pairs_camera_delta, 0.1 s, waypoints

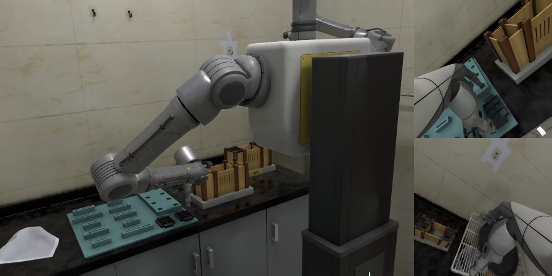R 376 -327 1637, 5 97 25, -39 -21 90, 104, tips 9 -10 133, 25 112 135, 7 113 135, -11 113 131. L -90 243 1339, 6 96 26, 43 21 -88, 61, tips 10 2 134, 16 -104 135, 7 -47 80, -11 -44 71. Base. Camera 647, -5 -97 -25

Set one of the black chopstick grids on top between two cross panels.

R: position x=+0 y=+0 z=+1 | L: position x=-3 y=+19 z=-1 rotation rx=-0.9 ry=-5.1 rz=-1.0 grip=+1 thumb thumb_x=+0 thumb_y=+0 thumb_z=+0 middle middle_x=+0 middle_y=+0 middle_z=+0 ring ring_x=+0 ring_y=+0 ring_z=+0 | base forward=+0 left=+0 turn_left=+0.0
